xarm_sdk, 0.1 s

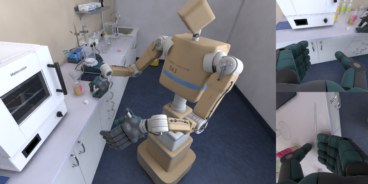R 494 -486 10, 22 -37 -90, -47 77 -43, 20, tips 0 -50 180, 43 -4 171, 14 -4 171, -14 -4 171, -43 -4 171. L 620 17 119, 50 -71 -50, -82 -57 0, 92, tips 0 61 180, 43 -57 184, 14 -57 184, -14 -57 184, -43 -57 184. Camera 846 474 726, -52 -63 -58, -79 62 4
right.set_servo_cartesian([494.2, -485.5, 10.3, -154.6, -0.2, -148.9])
right.set_gripper_position(109)
right.move_thumb(0.0, -50.3, 180.1)
right.move_index(42.7, -4.5, 171.4)
right.move_middle(14.2, -4.5, 171.4)
right.move_ring(-14.2, -4.5, 171.4)
right.move_little(-42.7, -4.5, 171.4)
left.set_servo_cartesian([619.6, 17.0, 118.9, 179.8, -60.2, -54.9])
left.set_gripper_position(499)
left.move_thumb(0.0, 60.6, 180.1)
left.move_index(42.7, -57.0, 183.6)
left.move_middle(14.2, -57.0, 183.6)
left.move_ring(-14.2, -57.0, 183.6)
left.move_little(-42.7, -57.0, 183.6)

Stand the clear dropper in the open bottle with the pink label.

right.set_servo_cartesian([493.6, -485.3, 9.0, -154.7, -0.4, -148.8])
right.set_gripper_position(98)
right.move_thumb(0.0, -47.3, 182.1)
right.move_index(42.7, -2.5, 173.4)
right.move_middle(14.2, -2.5, 173.4)
right.move_ring(-14.2, -2.5, 173.4)
right.move_little(-42.7, -2.5, 173.4)
left.set_servo_cartesian([619.5, 17.1, 119.1, 179.8, -60.3, -54.9])
left.set_gripper_position(502)
left.move_thumb(0.0, 61.7, 180.6)
left.move_index(42.7, -57.6, 183.5)
left.move_middle(14.2, -57.6, 183.5)
left.move_ring(-14.2, -57.5, 183.5)
left.move_little(-42.7, -57.3, 183.6)
